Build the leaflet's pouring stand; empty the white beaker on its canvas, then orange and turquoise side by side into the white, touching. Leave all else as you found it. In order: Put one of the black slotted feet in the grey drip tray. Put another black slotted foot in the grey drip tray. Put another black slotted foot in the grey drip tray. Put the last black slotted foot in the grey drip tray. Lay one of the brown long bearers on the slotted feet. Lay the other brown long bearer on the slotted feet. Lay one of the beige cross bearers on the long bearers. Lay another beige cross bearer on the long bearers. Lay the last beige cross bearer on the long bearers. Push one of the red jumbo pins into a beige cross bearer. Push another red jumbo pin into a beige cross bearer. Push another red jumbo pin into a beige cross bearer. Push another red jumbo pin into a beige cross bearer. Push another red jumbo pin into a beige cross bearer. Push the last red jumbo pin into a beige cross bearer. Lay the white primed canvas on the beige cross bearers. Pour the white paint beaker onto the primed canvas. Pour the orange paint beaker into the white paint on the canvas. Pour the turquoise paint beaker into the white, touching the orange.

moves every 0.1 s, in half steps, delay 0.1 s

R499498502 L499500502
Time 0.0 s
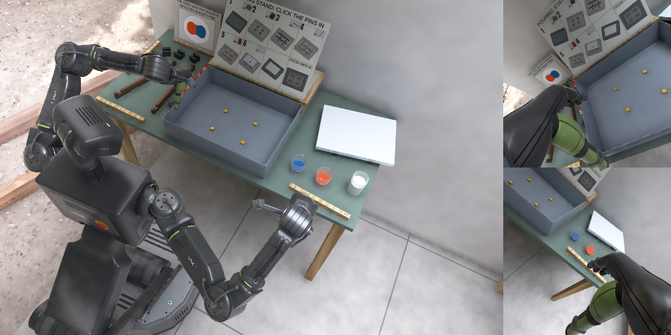C557 R539751367500600501539499592096t515488623i521606624m504606625r487607622l472604602e492754309 L449740476500600499462499407096t515512623i521394624m504394625r487393622l472396602e368707476

B502496499
B508487496
B516475493
L509502505 B523464490
B528455488
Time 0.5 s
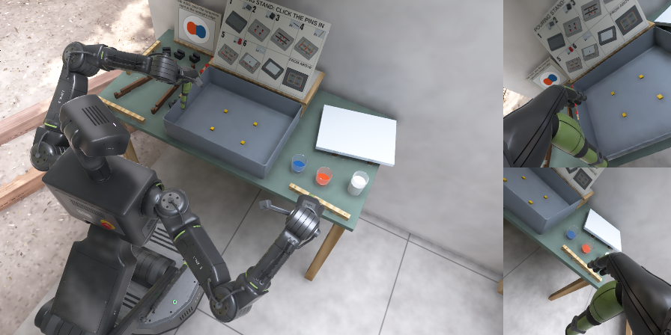C557 R549751367501600501540499592096t515488623i521606624m504606625r487607622l472604602e502754310 L461740476501600499461500408096t515512623i521394624m504394625r487393622l472396602e381707478

B532450486
B532449486
B530452486
B526458488
B521467491
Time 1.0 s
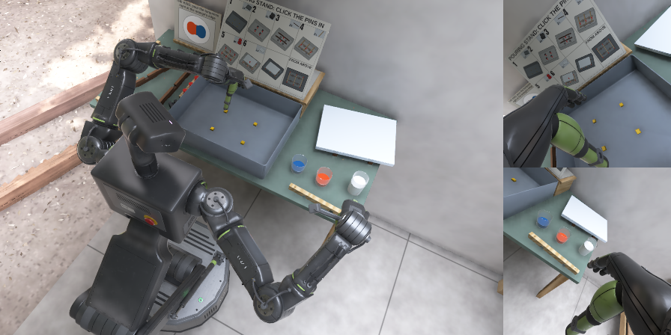C557 R580752364500600501545499589096t515488623i521606624m504606625r487607622l472604602e528754309 L497740478500600499456499410096t515512623i521394624m504394625r487393622l472396602e416707483

B514478494
B506490497
hold
hold
hold
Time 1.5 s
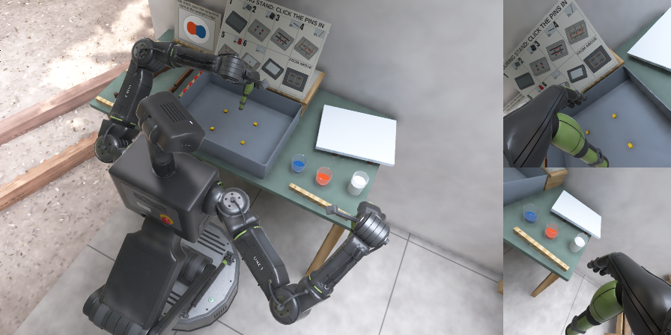C557 R585751363501600501546499589096t515488623i521606624m504606625r487607622l472604602e534754308 L503740478500600499455500411096t515512623i521394624m504394625r487393622l472396602e423707485

hold
hold
hold
hold
hold
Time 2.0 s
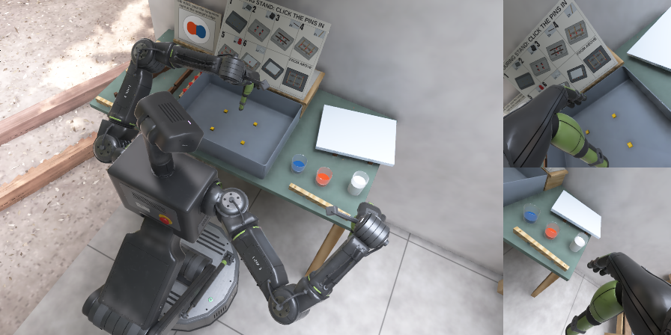C557 R585751363500600501546499589096t515488623i521606624m504606625r487607622l472604602e534754308 L504740478500600499455500411096t515512623i521394624m504394625r487393622l472396602e424707484

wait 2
Lr500501500
Li501500500m501500500r500518501l500505503
Li502500500r501547490l503533506
Li502500500m502500500r502562461l507560489
Lr502543450l507556460
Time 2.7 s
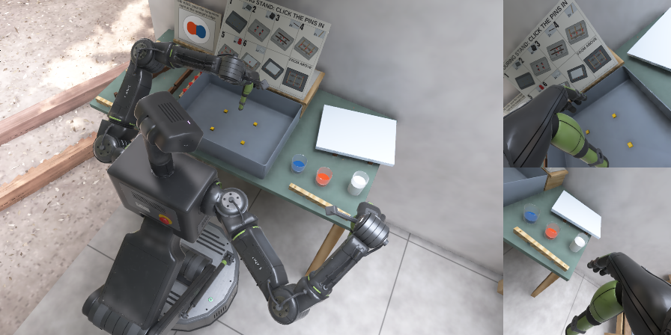C557 R585751362500600501546499589096t515488623i521606624m504606625r487607622l472604602e534754308 L504740478500600499455500411096t515512623i523395624m505394625r488444608l476433607e424707484

Lr501516459l502528455
Ll500503472
Lr501500494
L498500503t500496501i500506501m500505500r501500498l501500496
L490500513t500488501i500515501m500512500
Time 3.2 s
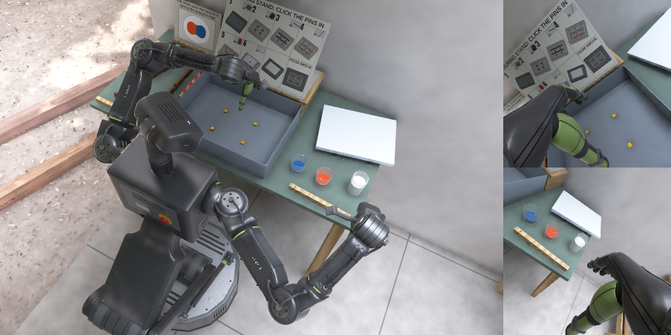C557 R585751362500600501546499589096t515488623i521606624m504606625r487607622l472604602e534754308 L504740478500600499455500411096t515512623i523395624m506394625r490460567l478460562e424707484

L479498527500498500500t500488501i501514501m500512500r500500499
L467498545500494500500t500487500i501511500m500512500
L453500561500494500500t500488500i500511500m500512500
L442500575500492500500t500496500i500499500m500503500
L434498584500492500500t500484499i499507499m500507499r500500499l500500499
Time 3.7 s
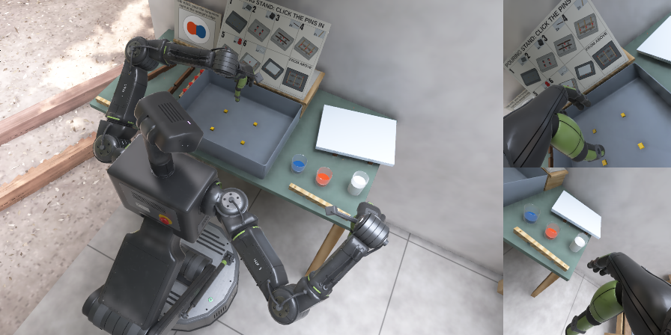C557 R585751362500600501546499589096t515488623i521606624m504606625r487607622l472604602e534754308 L496740488500600500458500409063t515493624i524416626m506413625r490460566l479461560e413710490

L431498590500490500500t500497500i500503500m500504500r499500500e433514523
L431500590500490500500t500498500m500505500e433514519
L431498590500490500500e438516515
L431498590500492500500
L431500590500492500500r501500500
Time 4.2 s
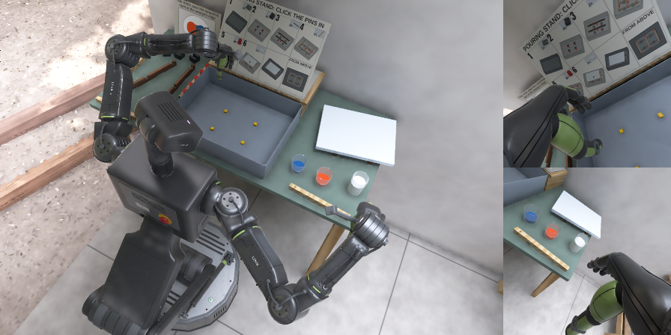C557 R585751362500600501546499589096t515488623i521606624m504606625r487607622l472604602e534754308 L478740511501600499467500406055t515488624i524418626m506418625r489460566l478461559e395715496

L432500588500490500500
L431498590502490501500
L431498590502490501500e458512501
L431500590500490500500l500500501
L431500587500492500500
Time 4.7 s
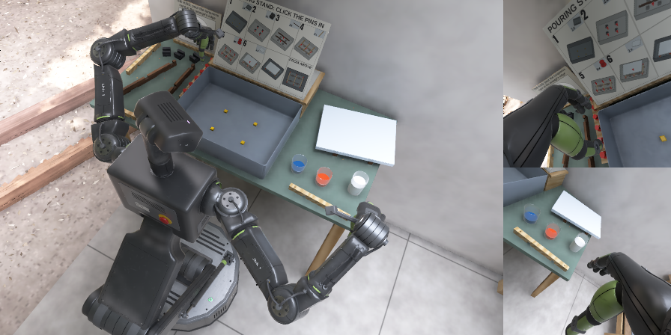C557 R585751363500600501546499589096t515488623i521606624m504606625r487607622l472604602e534754308 L460740535500600500475500403055t515488624i524418626m506418625r491460566l479461559e383720497

L431500587500492500500
L431500590500490500500
L431500590502490501500
L432500588502490501500e493504500
L431502587500490500500e499502502
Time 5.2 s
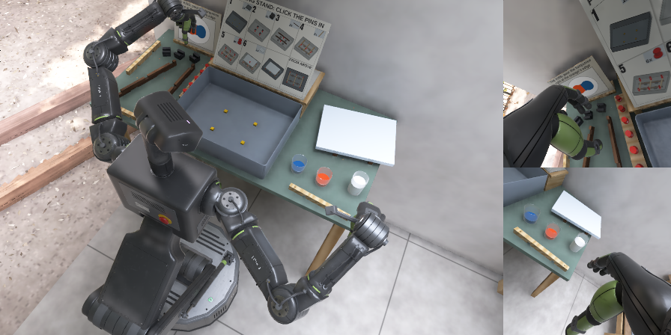C557 R585751363500600501546499589096t515488623i521606624m504606625r487607622l472604602e534754308 L441740558500600499483499401055t515488624i524418626m506418625r491460566l478461560e379724498

L431502587500490500500e508504502
L432510588502490501500
L432512588502490501500
L436520585503490499500
L439526580503490499500
